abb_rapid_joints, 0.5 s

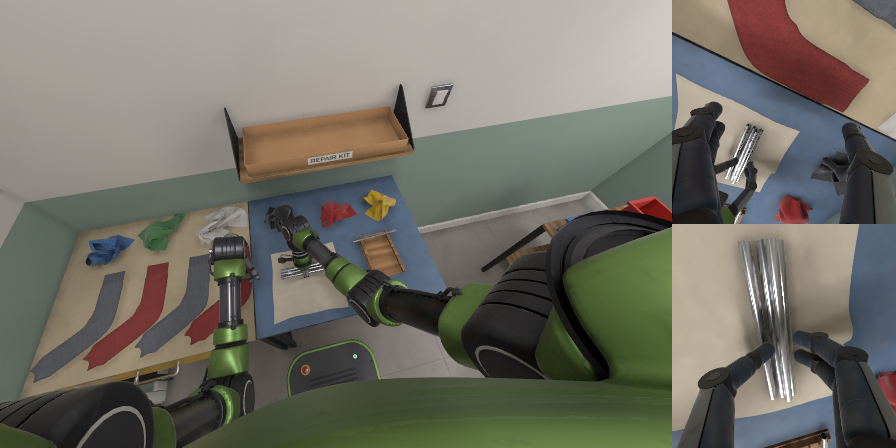R joints -29 21 60 15 -107 30, 489 19 817, 17 0 -99, 99 -1 17, 20, tips 0 -19 145, 12 18 147, -12 18 147. L joints -4 -3 105 -17 -65 -154, 510 221 913, 0 0 -100, 94 35 0, 126, tips 0 75 145, 12 -74 147, -12 -74 147. Torso joints 739. Base. Camera 101 -15 1730, 51 -12 -85, -23 -97 0
T_ROB_R: MoveAbsJ [-28.6,20.7,59.9,14.9,-106.9,30.0], vmax, fine, tool0;
T_ROB_R: g_MoveTo 19.8;
T_ROB_R: Set_thumb [0.0,-18.8,145.3];
T_ROB_R: Set_index [11.5,18.0,146.9];
T_ROB_R: Set_middle [-11.5,18.1,146.7];
T_ROB_L: MoveAbsJ [-3.8,-2.9,104.7,-16.6,-65.0,-153.8], vmax, fine, tool0;
T_ROB_L: g_MoveTo 126.1;
T_ROB_L: Set_thumb [0.0,75.2,145.4];
T_ROB_L: Set_index [11.5,-74.1,146.5];
T_ROB_L: Set_middle [-11.5,-74.1,146.5];
Set_torso [738.7];
Set_base [0.0,0.0,0.0];

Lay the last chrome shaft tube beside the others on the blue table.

T_ROB_R: MoveAbsJ [-27.6,10.2,80.5,8.5,-107.2,28.5], vmax, fine, tool0;
T_ROB_R: g_MoveTo 19.9;
T_ROB_R: Set_thumb [0.0,-18.7,145.4];
T_ROB_R: Set_index [11.5,18.2,146.9];
T_ROB_R: Set_middle [-11.5,17.9,146.7];
T_ROB_L: MoveAbsJ [-3.8,-2.8,104.6,-16.7,-64.9,-153.8], vmax, fine, tool0;
Set_base [0.1,0.0,0.0];
